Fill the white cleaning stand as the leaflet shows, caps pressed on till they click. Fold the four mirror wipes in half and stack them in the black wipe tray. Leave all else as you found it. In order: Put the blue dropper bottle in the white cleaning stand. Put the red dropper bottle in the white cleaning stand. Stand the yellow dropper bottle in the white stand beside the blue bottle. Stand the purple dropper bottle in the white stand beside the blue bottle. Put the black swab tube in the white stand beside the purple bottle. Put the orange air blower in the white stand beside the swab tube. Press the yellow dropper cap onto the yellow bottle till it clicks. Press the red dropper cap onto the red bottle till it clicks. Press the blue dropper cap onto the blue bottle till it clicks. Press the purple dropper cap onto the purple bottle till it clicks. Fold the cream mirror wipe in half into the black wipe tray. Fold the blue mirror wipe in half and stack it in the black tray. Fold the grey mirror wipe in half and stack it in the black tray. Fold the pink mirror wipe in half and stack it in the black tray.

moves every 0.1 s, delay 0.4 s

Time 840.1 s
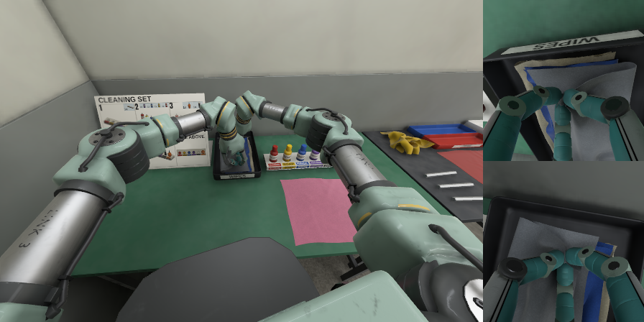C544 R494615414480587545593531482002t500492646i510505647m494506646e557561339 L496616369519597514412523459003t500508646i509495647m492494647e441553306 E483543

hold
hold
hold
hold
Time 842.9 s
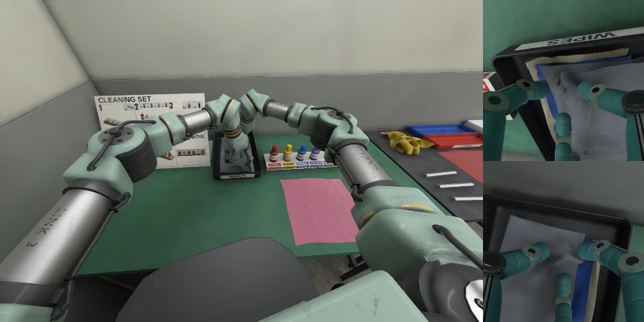C544 R497613415481587545594530481035t500475646i522513647m478513646e559558339 L499613369518597513411522459036t500526646i522487647m477487646e445551306 E483543

R500495499
R499496498
hold
hold
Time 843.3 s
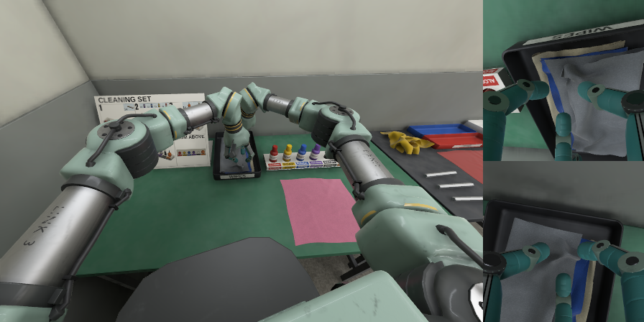C544 R497608415481588544594530481035t500475646i522513647m478513646e559556339 L499609370517598513410521461036t500526646i522487647m477487646e446548306 E483543

hold
R500499499499501501500t500504500i496498500m503499500 L499499498500499500500t500497500i496502500m503502500
R501500499499503502500m503498500 L499499498499497500500t500496500i496503500
R501501500499506503500t500504500i496498500m503498500 L500500499499495500500t500496500i496503500m504502500
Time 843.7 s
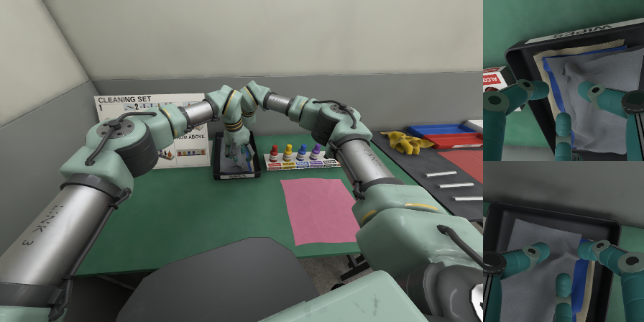C544 R497608414482588544593530480035t500475646i522513647m478513646e559555339 L499608370517598513410521461036t500526646i522487647m477487646e446548306 E483543

R502501500498508504500t500504500i496498500m503498500 L500500499499493500500t500496500i495503500m504502500
R502501501498510505500t500504500i496498500m503498500 L500501499499491499500t500496500i495503500m504502500
R502501500497511506500t500504500i496497500m504498500 L500501499499490499500t500496500i495503499m504502500
R501502500498512506500t500504500i496497500 L500501499499490499500t500496500i495503499m504502500
R502502501497512506500t500504500i495497500m504498500 L500501499499490500500t500496500i495503500m504502500
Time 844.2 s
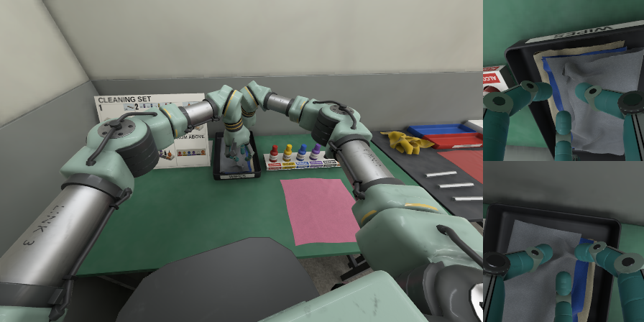C544 R498608415481588544592532476027t500479646i518511647m481511646e559556339 L500609370517598512412520458027t500522646i518490647m481489646e447548306 E483543

R502502501497512506500t500504500i495498500m504498500 L500501499498490500500t500496500m504502500
R502502501497512506500t500504500i495498500m504498500 L500501499498490499500t500496500i496502500m504502500
R502502500498511505500t500504500i495497500m504498500 L500501499498491499500t500496500i495503500m504503500
R502501500498509504500t500504500i495497499m504498500 L500501499499492499500t500496500m504503500
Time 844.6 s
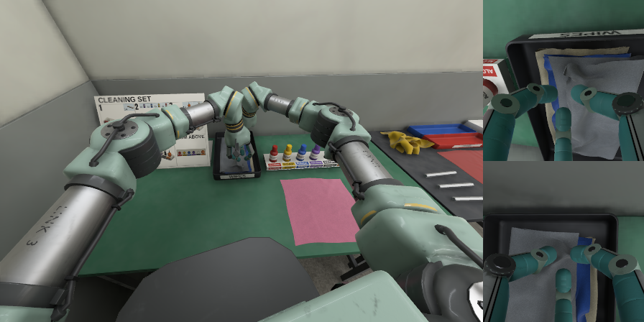C544 R498609416481588544585537462017t500484646i514508647m485509646e559557339 L500610370516598513418521447016t500517646i512493646m485491646e448549306 E483543

R501500500499507504500t500504500i495497499m504498500 L500500498499494500500t500496500i495503500m504503500
R501500499499505503500t500504500i496498500m504497500 L500500498500496500500t500496500m504502500
Rt500505500m504497500 Lt500495500m505502500
Rm505497500 Lt500495500m505503500
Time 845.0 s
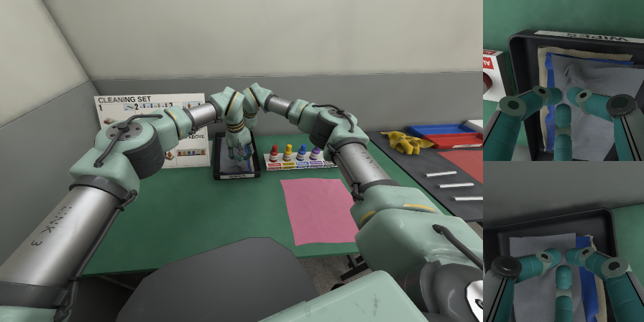C544 R501610418481588543576541449006t500489646i508505647m489507646e560558340 L502609372515598512424520438006t500512646i508496647m490494647e451549307 E483543

Rt500503498i496497497m503498498 Lt500496498i494504496m505503497
Rt500505497i493495496m506496496 Lt500495497i493504496m507504496
Rt500506497
Rm506497497
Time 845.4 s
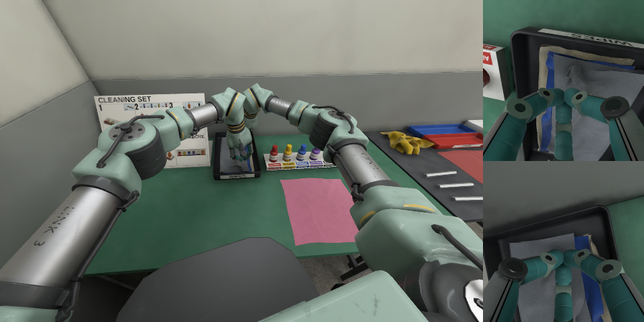C544 R500611417481588543572543445000t500492648i506504648m492505647e559559339 L500611371515598512428519434000t500508647i506496648m492496648e450550306 E483543

Lt500495498
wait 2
R500499499 L499500498
R500501499t500505497i494496496 L499501497
R500504499 L498504497
R500507499 L498506497
R501508500t500504498 L498508497
R501509500 L498509497
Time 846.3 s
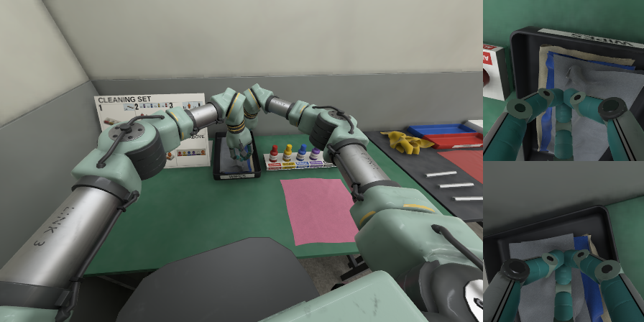C544 R500611417481588543572542445000t500493647i506504648m493504647e559559339 L500611371515598513428519434000t500508647i506497648m493496647e450550306 E483543

R501509500i494497497 L498509497t500496497i494503496
R500509499 L498509498m506504496
R500508499 L498510498t500496498
R500508499 L499510497t500496498
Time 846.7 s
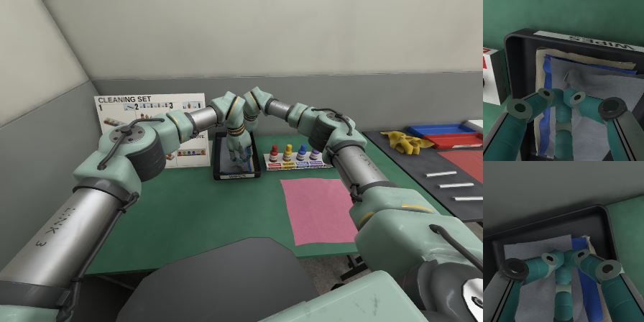C544 R500615418481588543572542445000t500493647i506504647m493504647e558561339 L500614370515598512428519434000t500508647i506497648m493496647e449552306 E483543

R501508499t500508496i488493493m511494494 L499510497i494503497m505503497
R501508499t500518489i476486482m522487484 L500509497t500487493i481511488m517510489
R500506499t500526482i467481470m531482472 L500508497t500478486i470517477m527516478
R500505499t500526481i467481469m531482471 L501507497t500474482i466520469m532518471
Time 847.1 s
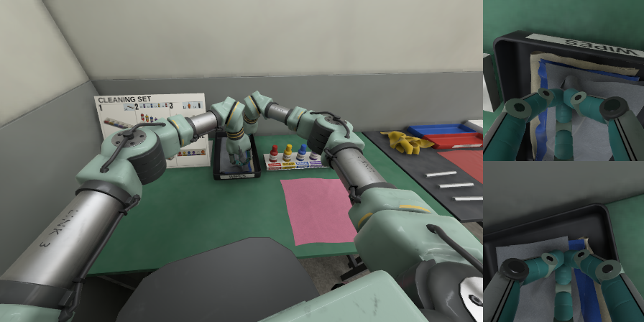C544 R500619418481588543572542445000t500493647i506504648m493504647e558563339 L500618370515598512428519434000t500508647i506497647m493497647e448554306 E483543

R499503498t500526482i467480470m531483472 L500505497t500473482i466520469m532517471
R500502498 L500503497t500474482
Ri468480470
hold
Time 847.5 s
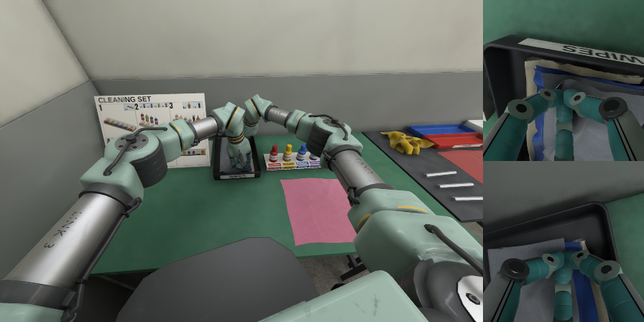C544 R501621418481588543572543445000t500494646i504504647m494503646e558565339 L500622370515598513428519434000t500507646i504497647m494498646e448556306 E483543

L499499498
hold
hold
hold
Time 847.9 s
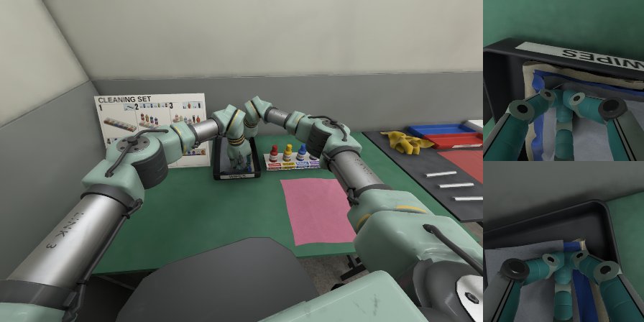C544 R501622418481588543572542445000t500494646i504503647m494503646e558566339 L500623370515598513428519434000t500506646i504497647m494498646e448557306 E483543

L500499498
R499498499 L501499497
R499498500 L502499497
R499498501 L503498496
R499498502 L503498496
R500498503 L504498495
R499498503 L504499495
R500498503 L504499496
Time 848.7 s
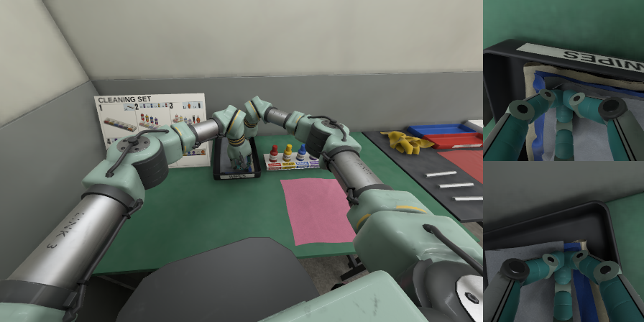C544 R501623419481588543572542445000t500494646i504503647m494503646e557566339 L501623369515598513428519434000t500506646i504497647m494498646e449557306 E483543

R499498502 L503499496
L503499496
R499498500
L501498497
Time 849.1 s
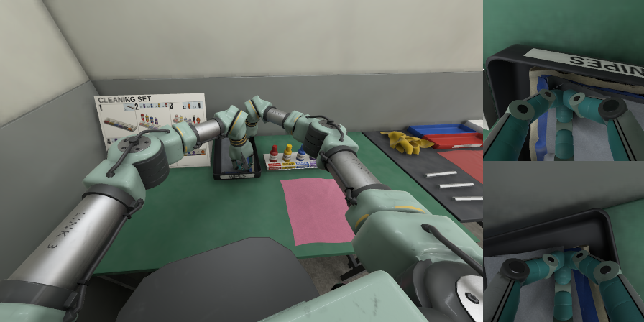C544 R501623421481588543572542445000t500494646i504503647m494503646e555566339 L502623368515598513428519434000t500506646i504497647m494498646e449557306 E483543

hold
hold
hold
hold
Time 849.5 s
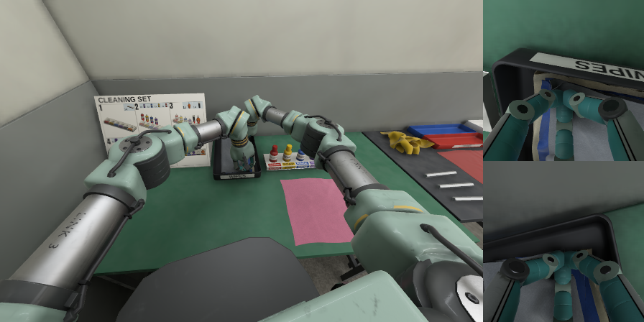C544 R500622421481588543572542445000t500494646i504503647m494503646e554566339 L503623368515598513428519434000t500506646i504497647m494498646e450557306 E483543

hold
R500495498 L499495498
R500491498 L499492498
R500486497 L498486498
R500483496 L498482498
R500480495 L497478497501504500500
R500477494 L497477497501509501500
R501476494 L495476496502513501500
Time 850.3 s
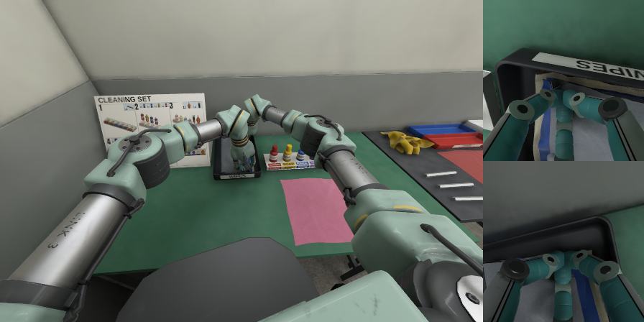C544 R500621421481588543572543445000t500494646i504503647m494503646e554564339 L503622368515598513428519434000t500506646i504497647m494498646e449556306 E483543

R503477492t500523484i471483473m528484475 L494476495502515502500i469519469
R505477492500500501500t500517489i478487481m521488483 L493476494503515502500
R505478490t500511493i486491489m513492490 L494476492502515502500
R506477489t500504498i494497496m505497497 L493476491502515502500t500477485i471517474m529516475
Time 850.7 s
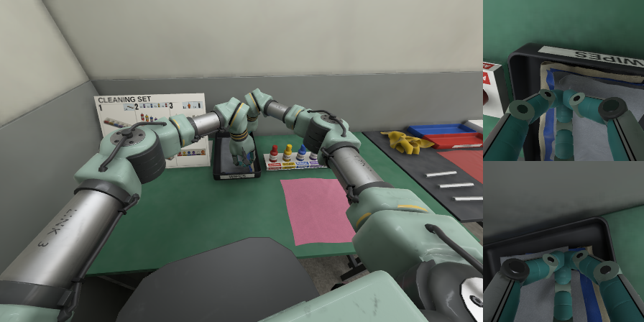C544 R503613422481588543571543444000t500494646i504503647m494503646e558559340 L504614369515598512423519439000t500506646i504497647m494498646e449550307 E483543

R507478488t500502499i496498498m503498498 L492477490502515502500t500483490i478513482m522512483
R508478487499499501500t500502498m503498498 L491477489503516502500t500490494i486508489m514508490
R509478487 L491478487502516501500t500497497i494503495m506503496
R510479485 L490478486502515501500t500498498i496501497m503502497
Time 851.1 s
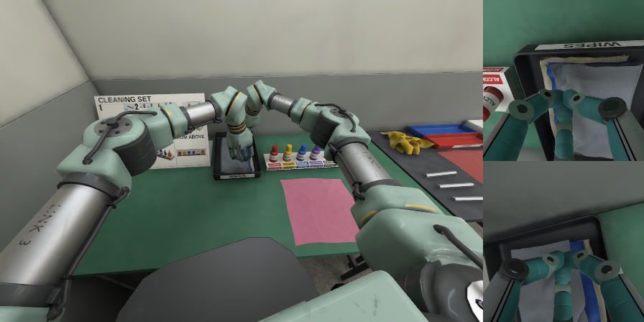C544 R502607418480588543571543445000t500494646i504504647m493503646e561556339 L501607366515598512413519454000t500506646i504497647m494498646e444545305 E483543

R511480485 L490479486502515502500t500498498
R510482485 L490480487502514502500
R509484486 L491483488502512502500
R507488489500500501500 L492487490501509501500m504503498
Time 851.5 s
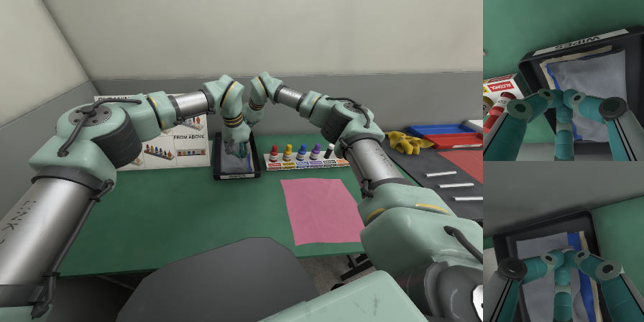C544 R507599415479588542571544445000t500492646i505504647m492503646e569551339 L500598364515598512405518473000t500508646i505497647m493497647e440538306 E483543

R505491492 L494491492501506501500
R503495495 L496494494
L498497497500501500500
Ri495498497 L499498498
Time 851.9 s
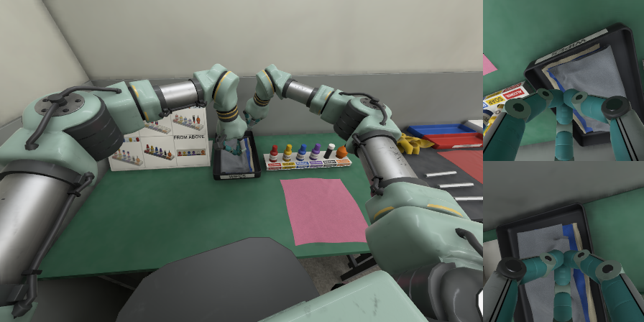C544 R511593411479588542571544445000t500492646i505504647m492503646e575549337 L496592360515598513402516489000t500508646i505496647m492497646e435533304 E483543

hold
hold
R498501499500499499500
R497505499500498498500
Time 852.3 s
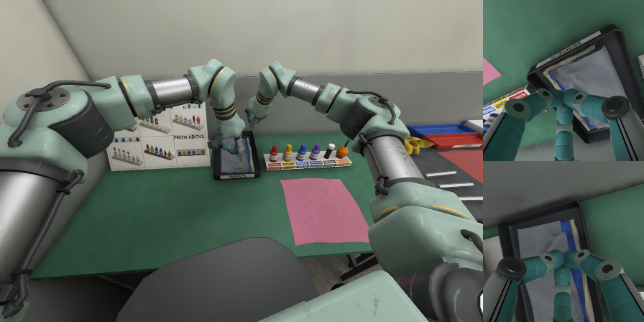C544 R512592410478588542571544445000t500492646i505504647m492503646e577548337 L495590359515598513401516493000t500508646i505496647m492497646e434533304 E483543

R495510499501497497500
R494514500502497496500
R492517501503496495500
R491519501503495495500
R491520501503495495500
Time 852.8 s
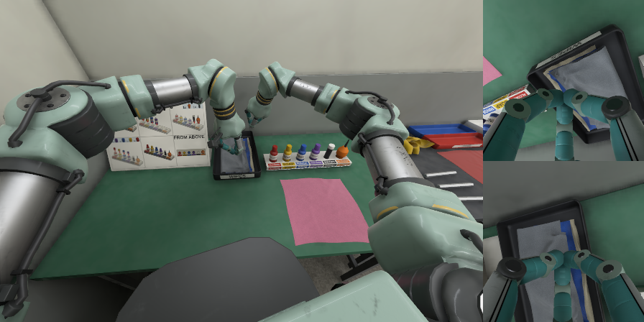C544 R512593410479588542572543446000t500492646i505504647m492503646e576549337 L495590359515598512402516493000t500508646i505496647m492497646e434533304 E483543

R491520501503495495500
R491520501503495494500
R492520502503495494500
R492521501503494494500
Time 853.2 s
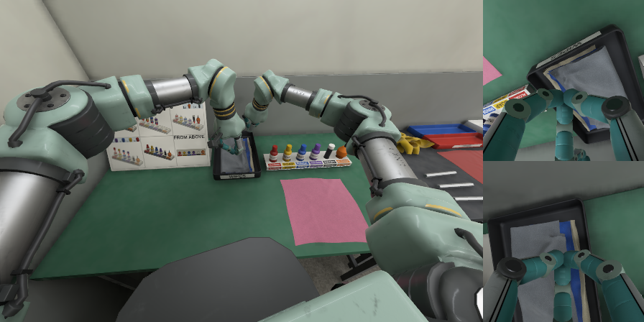C544 R509600411481588544577541451000t500492646i505504647m492503646e573552338 L495590359515598512402516493000t500508646i505496647m492497646e434532304 E483543

R491521501502494495500 Lm505503498
R492518501502495495500
R493515500502496496500 Lt500496499
R495511500502497497500
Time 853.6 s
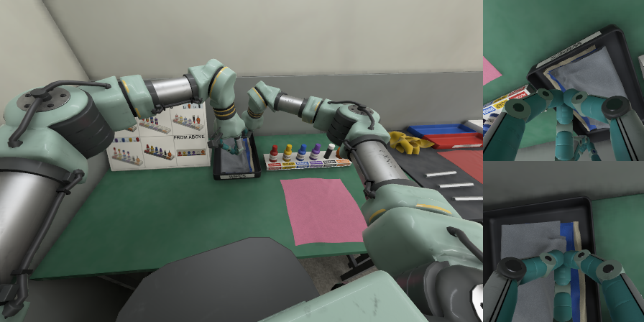C544 R505608410484588545583537458000t500492646i505504647m492503646e567556338 L494591357515598512402516493000t500508646i505496647m492497646e432533302 E483543

R496507500502498498500
Rt500504499
hold
hold
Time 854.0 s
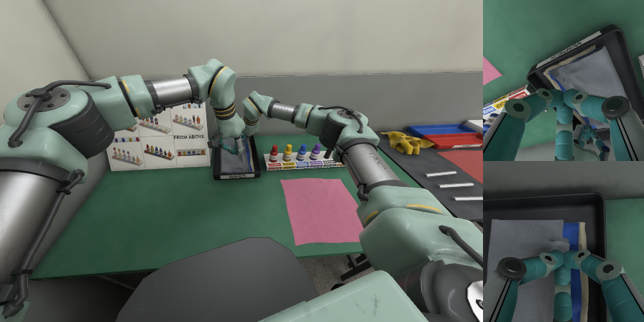C544 R502615411487588546587533464000t500492646i505504647m492503646e564559338 L494591357515598512402516493000t500508646i505496647m492497647e432533302 E483543

hold
R498499500
R497499503
R496499506
R495498508
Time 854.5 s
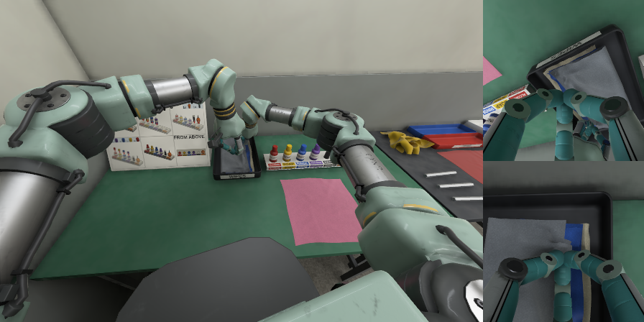C544 R501617412487587548588532465000t500493647i505505647m492503646e564560338 L494591357515598512402516493000t500508646i505496647m492497647e433533302 E483543

R494499510
R493499510
R494500509
R495500508
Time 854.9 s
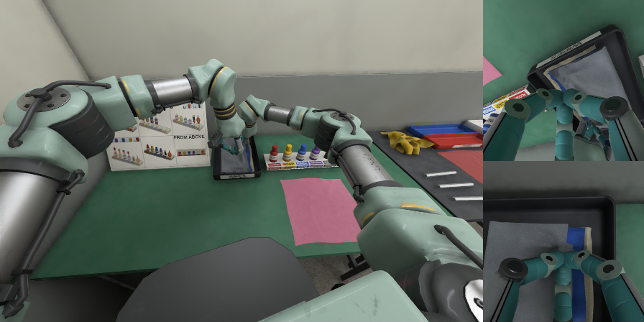C544 R500617414487587547588532465000t500493647i505505647m492503646e561560339 L494591357515598512402516493000t500508646i505496647m492497647e432533302 E483543

R495501507
R496501505t500503498
R497501503
R499501501
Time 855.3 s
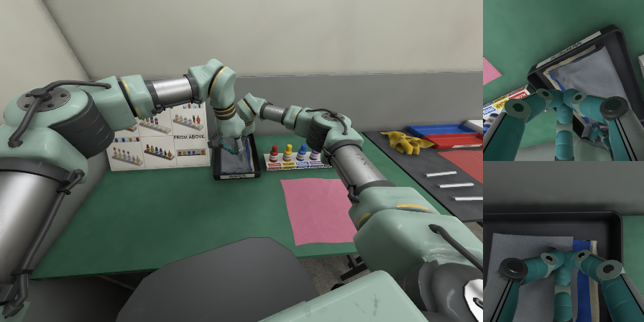C544 R498618418487587547588532465000t500493647i505505647m492503646e555561339 L494591357515598512402516493000t500508646i505496647m492497647e433533302 E483543

R499503500
R499505499
R499506498t500508496i489494494m509494494
R499506498t500518490i477487484m521488485
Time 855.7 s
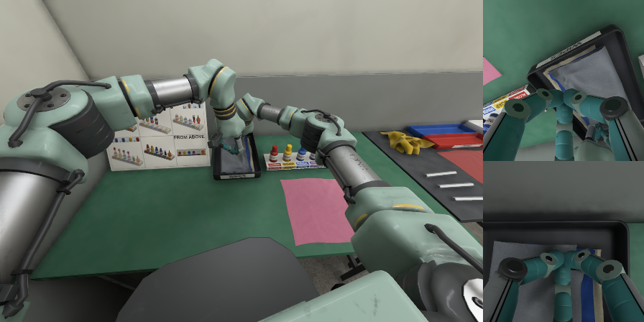C544 R497619420487587547588532465000t500492646i505505647m492503646e552562339 L494591357515598512402516493000t500508646i505496647m492497647e433533302 E483543

R500506498t500526483i468481471m531483473
R500504497t500526482i468481470m531483473
R500502497t500525483i469480470
Rm531483473
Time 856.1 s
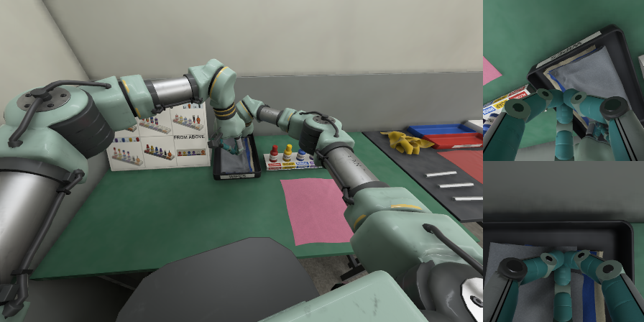C544 R497621420487587547588532465000t500494646i504504647m493503646e552563339 L494591357515598512402516493000t500508646i505496647m492497647e433533302 E483543

hold
Rt500525483i469479470m532483473
hold
hold
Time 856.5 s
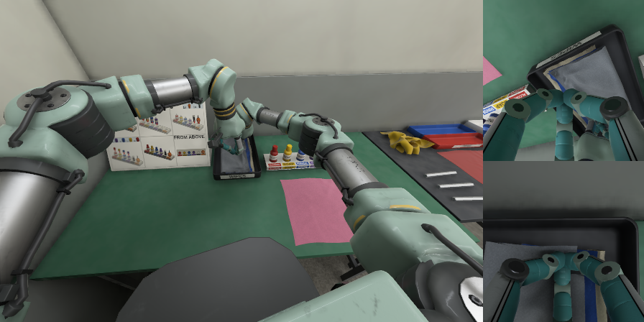C544 R497623420487587547588532465000t500495646i503504647m493502646e552564339 L494591357515598512402516493000t500508646i505496647m492497647e433533302 E483543

R499498499
R499498500
R499498501
R499498502
R499498502
R499498502
R499498502
R499498503
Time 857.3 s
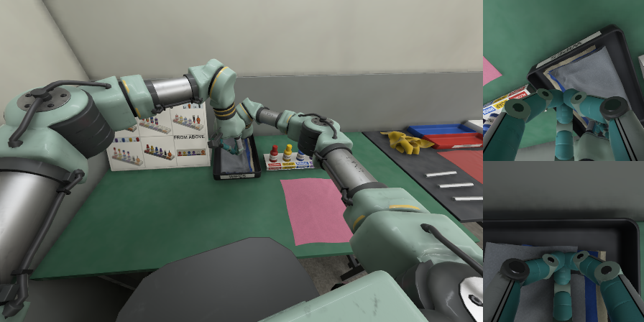C544 R497623420487587547588532465000t500495646i503504647m493502646e551564339 L494591357515598512402516493000t500508646i505496647m492497647e433533302 E483543

R499499503
R499499503
R499498502
R499498501
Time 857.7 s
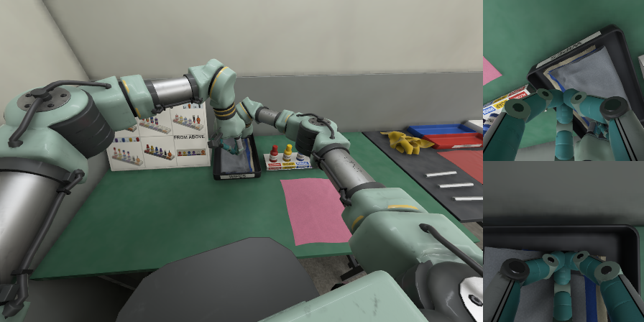C544 R497623422487587547588532465000t500495646i503504647m493502646e549564339 L494591357515598512402516493000t500508646i505496647m492497647e433533302 E483543

R499498500
R499498500
hold
hold
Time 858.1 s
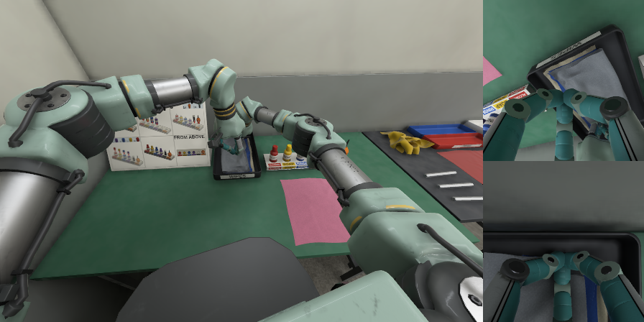C544 R496623423487587547588532465000t500495646i503504647m493502646e546564339 L494591357515598512402516493000t500508646i505496647m492497647e433533302 E483543

hold
hold
hold
hold
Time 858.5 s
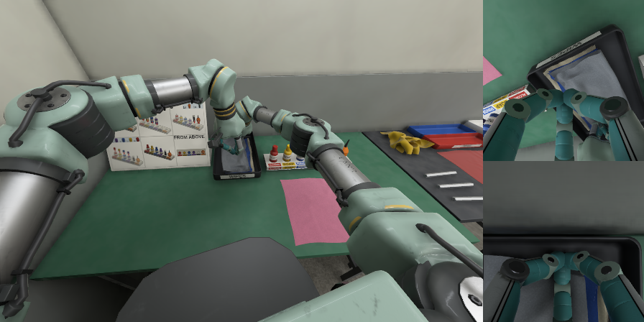C544 R496623424487587547588532465000t500495646i503504647m493502646e545564339 L494591357515598512402516493000t500508646i505496647m492497647e433533302 E483543

R501498497
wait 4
R500494498 L499498496500501500500
R500489497 L499498494500502500500
R500482496 L498497491501503500500
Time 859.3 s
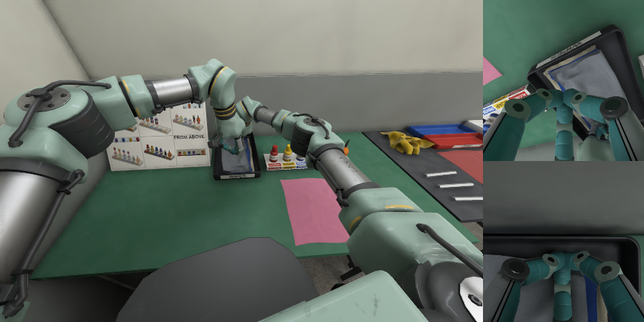C544 R496623424487587547588532465000t500495646i503504647m493502646e546564339 L494591357515598512402516493000t500508646i505496647m492497647e433533302 E483543

R499477495 L498496490501504500500
R500473493499501501500 L498496489501505501500
R502471490498501502500 L499497488500506502500
R504471486498502503500 L499498487500507502500
R505471483498502503500t500520487i475484478m526487480 L500498488500507502500
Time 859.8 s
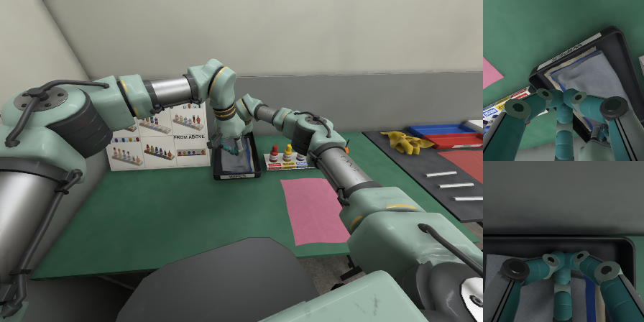C544 R497619424487587547588532465000t500495646i503504647m493502646e547561339 L494591355515598512401516495000t500508646i505496647m492497647e431533302 E483543

R506473480498502503500t500514492i482488486m519491488 L500498488500507502500
R506473479498502502500t500507496i490493493m511496494 L499498488500508502500
R506475477498502502500t500502498i497497497m504500498 L499498488500508502500
R506475476498502502500t500502498e519491497 L499498487500507502500m505503497
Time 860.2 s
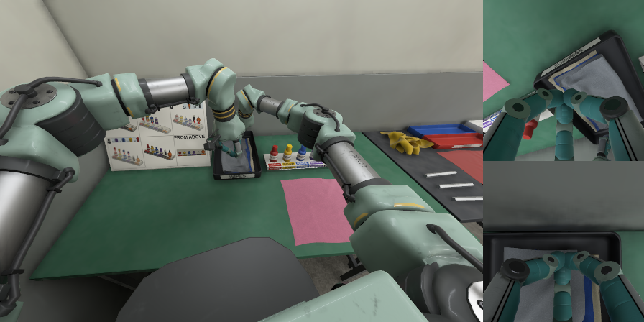C544 R497610421486588546587534463000t500495646i503504647m493502646e553556339 L494590352514598512401514503000t500508646i505496647m492497647e430531301 E483543

R507477476498502503500i496497497m504499498 L499498486500507502500
R507477476498502503500 L499499485499508502500
R506478476496502502500 L500499484499509502500
R505479476495502501500 L500499483499510502500
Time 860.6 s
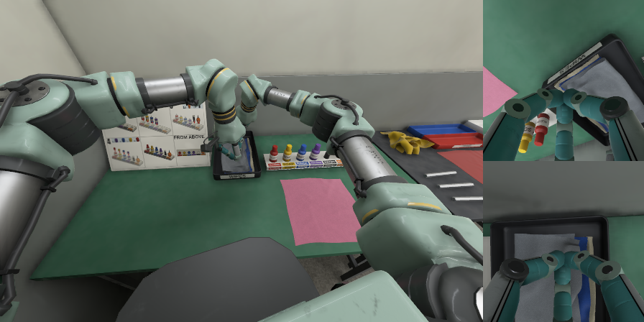C544 R499601413484588545585535460000t500493646i505505647m492503647e562550339 L493590348513599510401511512000t500508646i505496647m492497647e429530301 E483543

R505481475494502500500 L499499481500511502500
R505482475494502500500 L499498480500511501500
R505482473494502500500 L499498478499511501500
R505482472494502501500 L500498477499511502500
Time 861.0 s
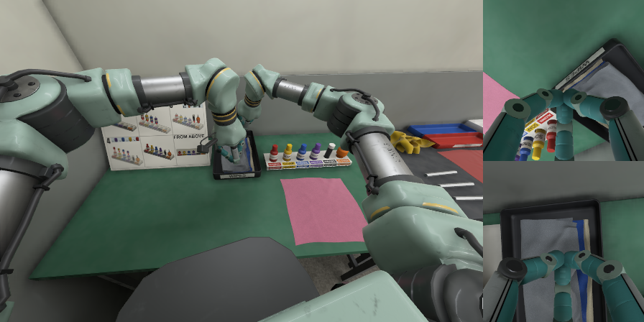C544 R502593405482589542582537457000t500493646i505505647m492503646e569546337 L494589343511599508403509522000t500508646i505496647m492497647e427528300 E483543

R506483472495502501500 L500499476499511502500
R506485472495502501500 L500499476500511502500
R505487473495502500500 L499499477499509501500
R504489476495502500500 L499499479499508501500
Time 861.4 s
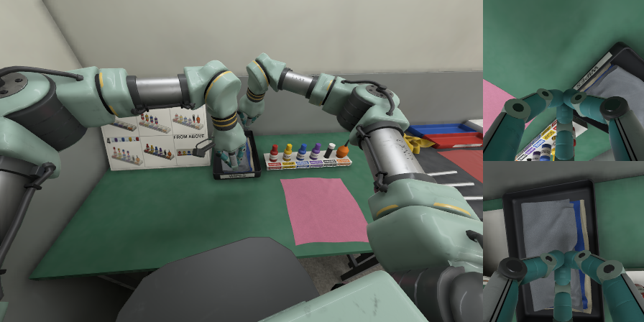C544 R504587397483592536581534452000t500493646i505505647m492503646e573541336 L493589336510599506406508535000t500508646i505496647m492497647e425527299 E483543

R503491481 L499499484499506501500
R502494487497501500500 L499499488500505501500
R501496492 L500499493
R500498496
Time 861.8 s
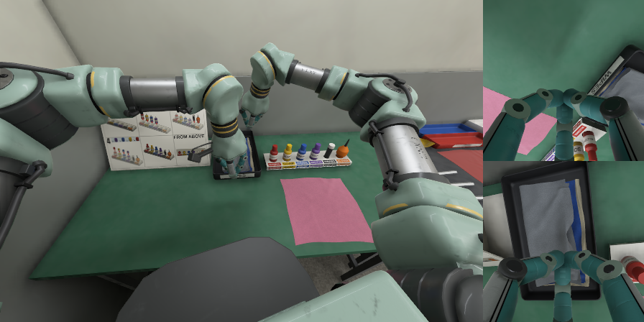C544 R508581389483593531579532448000t500493646i505505647m492503646e578537335 L495588330509599505412506547000t500508646i505496647m492497647e425525300 E483543

hold
hold
hold
hold
